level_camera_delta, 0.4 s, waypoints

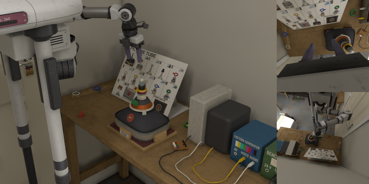R -21 557 1487, 12 98 14, 74 0 -67, 58. Base. Camera 1635, 0 44 90, 100 0 0

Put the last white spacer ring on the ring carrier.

R440524591512451493494 B500500500
